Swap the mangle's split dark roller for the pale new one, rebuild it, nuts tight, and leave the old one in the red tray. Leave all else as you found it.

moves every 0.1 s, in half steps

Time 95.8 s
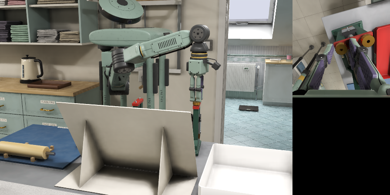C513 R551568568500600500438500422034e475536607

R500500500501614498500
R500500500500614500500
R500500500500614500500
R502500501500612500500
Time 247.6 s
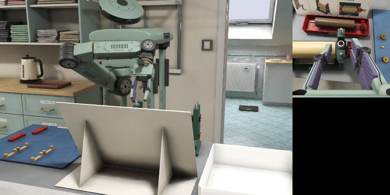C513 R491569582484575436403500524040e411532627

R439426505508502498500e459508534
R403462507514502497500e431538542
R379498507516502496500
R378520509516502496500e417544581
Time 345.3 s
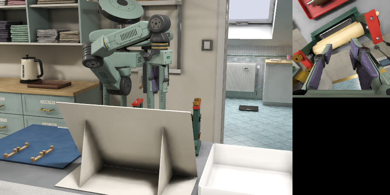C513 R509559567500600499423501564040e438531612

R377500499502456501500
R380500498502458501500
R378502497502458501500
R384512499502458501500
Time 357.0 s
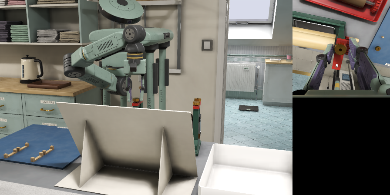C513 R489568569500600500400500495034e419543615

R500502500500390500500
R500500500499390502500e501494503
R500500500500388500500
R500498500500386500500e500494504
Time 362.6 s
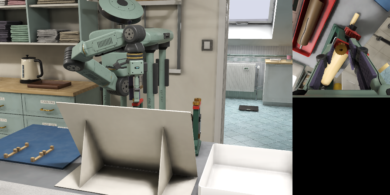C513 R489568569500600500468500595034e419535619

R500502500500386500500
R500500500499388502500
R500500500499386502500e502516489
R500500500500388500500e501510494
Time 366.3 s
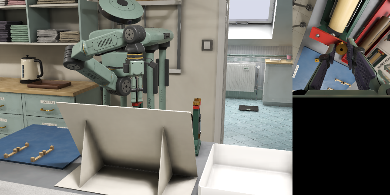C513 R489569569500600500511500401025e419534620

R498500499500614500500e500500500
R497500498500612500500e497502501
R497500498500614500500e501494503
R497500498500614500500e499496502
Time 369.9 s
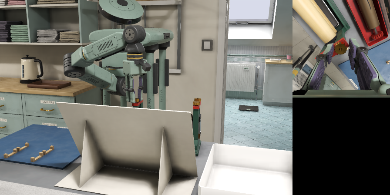C513 R489568569500600500430500428034e419543615

R500500500500388500500e500498500
R500500500500388500500e499496502
R500500500500388500500e500500500
R500500500500388500500e499498502
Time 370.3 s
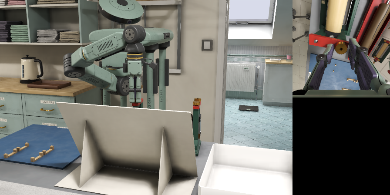C513 R489568569500600500508500400034e419542615

R500500500500386500500e500500500
R500500500500388500500e502496501
R500500500500388500500e500500500
R500498500500388500500e500500500
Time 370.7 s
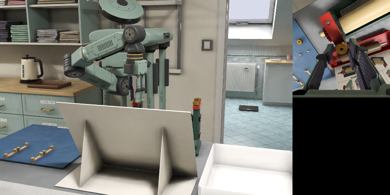C513 R489568569500600500581500442034e419542615

R500500500500390500500e500500500
R500500500500390500500e502506497
R500500500500390500489e500500500
R500500500499426502500
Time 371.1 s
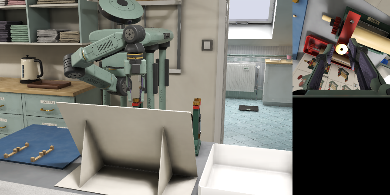C513 R489568569500600500598500522033e419542615

R500500500499472502500
R500500500500494500500
R498500499500504500497
R498500499500540500500
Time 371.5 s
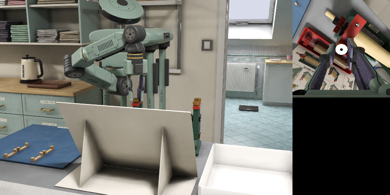C513 R489568569500600500594500533025e420542615

R498500499500584500500
R498500499500608500500
R498500499500612500500e499460525
R498500499500614500500
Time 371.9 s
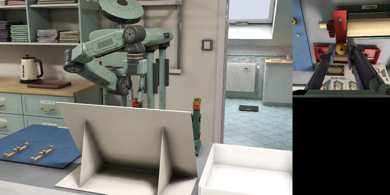C513 R489568569500600500593500462025e419536619

R498500499500614500500e501484510
R498500499499612502500e498504499
R498500499499612502500e500500500
R497500498500612500500e498502499
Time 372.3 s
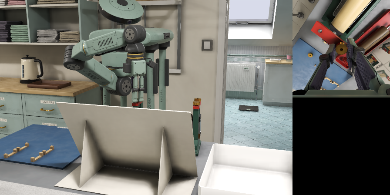C513 R489568569500600500533500405025e419534620

R497500498500616500500e500496504
R497500498500614500500e499498502
R497500498499614502500e501496503
R496500500499614502500e500500500
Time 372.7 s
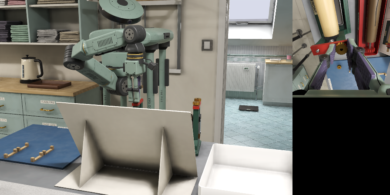C513 R489568569500600500449500414025e419534620

R496500500500614500500e497502501
R496500500500616500500e500500500
R496502500502614501500e501502498
R497502501502612501500e502496501
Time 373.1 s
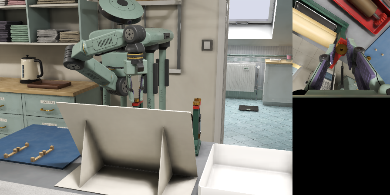C513 R489568569501600500402501482025e419534620

R497502501502614501500e498502499
R497502501500612500500e501496503
R497502501500612500500e499500502
R497502501502614501500e500498500
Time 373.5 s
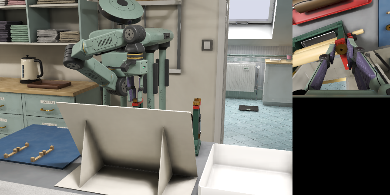C513 R489568569501600499422501563025e419534621

R497502501502614501500e501500498
R497502501500616500500e501496503
R497502501500608500500e500500500
R499502502502574501500
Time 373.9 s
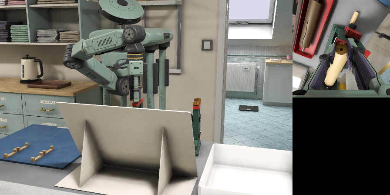C513 R489569569500600499495501600025e419533621

R499500502502530501500
hold
hold
R499500502500500500509
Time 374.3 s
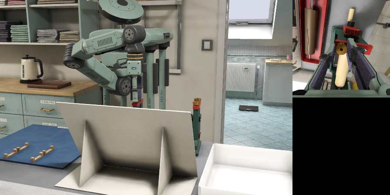C513 R489569569500600500509500600025e419533621

hold
R500500500
hold
R500502500500482500500
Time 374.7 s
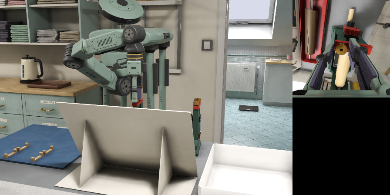C513 R489569569500600500509500600034e419533621

R500500500500440500500
R500500500500406500500e500536477
R500500500500392500500
R500502500499390502500
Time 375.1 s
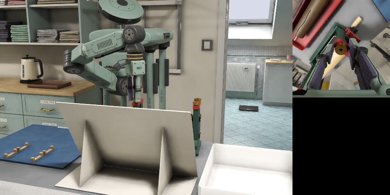C513 R489569569501600500449500586034e419539617

R500500500499392502500
R500500500500392500500e501510494
R500500500500390500500
R500500500500390500500e500498500
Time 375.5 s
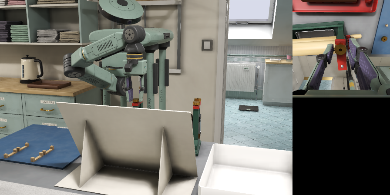C513 R489569569500600500402500521034e419543615

R500500500500390500500
R500500500500390500500e500494504
R500502500500390500500
R500498500499392502500e501494503
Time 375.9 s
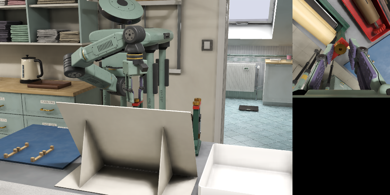C513 R489569569500600500414500450034e419543615

R500500500500394500500e500496500
R500500500500390500500e500500500
R500502500500390500500e500502500
R500500500500392500500e499498502
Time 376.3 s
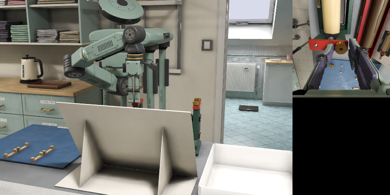C513 R489569569500600500489500401034e419543615

R500498500500392500500e500498500
R500500500500392500500e499496502
R500500500500390500500e500500500
R500500500500392500500e502506497
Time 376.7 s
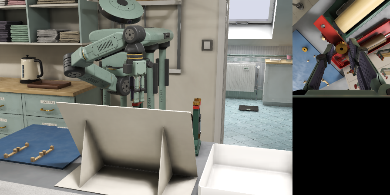C513 R489569569500600500567500425034e419542615

R500500500500392500500e500500500
R500500500500392500500e500500500
R500500500500390500500e499498502
R500500500500392500500
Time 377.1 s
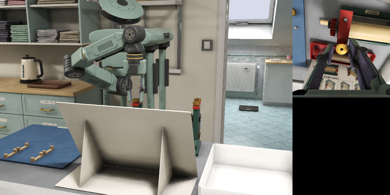C513 R489569569500600500600500499034e419543615

R500500500499392502500e502504497
R500502500499410502500e500494504
R500500500500450500500
hold
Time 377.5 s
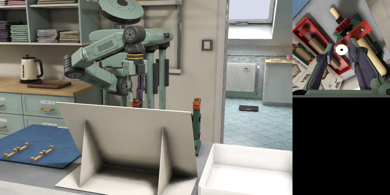C513 R489569569500600500581500558034e419543615

hold
R500500500500500500488
hold
hold
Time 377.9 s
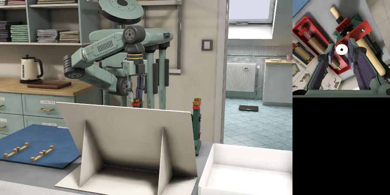C513 R489569569500600500581500559027e419543615

hold
R498500499500518500500
R498500499500558500500
R498500499500592500495
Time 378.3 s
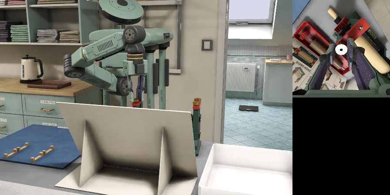C513 R489569569500600500587500549025e419542616

R498500499500606500500
R498500499500608500500e499458525
R498500499499608502500
R498500499499606502500e500488507
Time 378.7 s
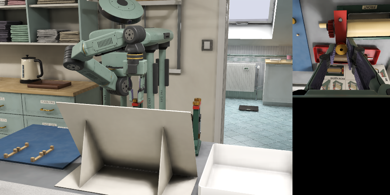C513 R489569569500600500593500463024e419534620

R497500498500606500500e500500500
R497500498500606500500e500500500
R497500498500608500500e499504497
R497500498500606500500e500500500
